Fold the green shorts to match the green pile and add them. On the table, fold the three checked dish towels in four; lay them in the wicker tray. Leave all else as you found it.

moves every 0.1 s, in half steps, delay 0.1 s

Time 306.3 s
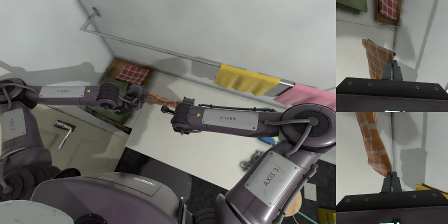C571 R511675320514573567525432569002e565584264 L458674339523573564525432569003e369600301

hold
hold
hold
hold
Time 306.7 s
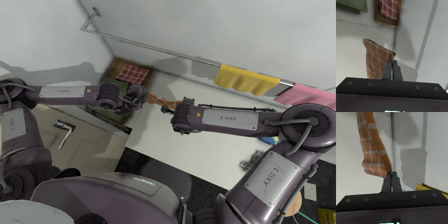C571 R510674320514573567525432569002e565584264 L458674339523573564525432569003e369600301

hold
hold
hold
hold
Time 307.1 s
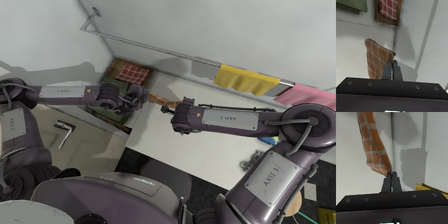C571 R511674320514573567525432569002e565584264 L458674339523573564525432569003e369600301

hold
hold
hold
hold
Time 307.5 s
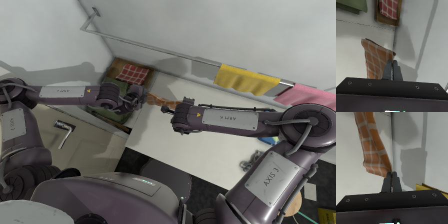C571 R511674320514573567525432569002e565584264 L458674339523573564525432569003e369600301

hold
hold
hold
hold
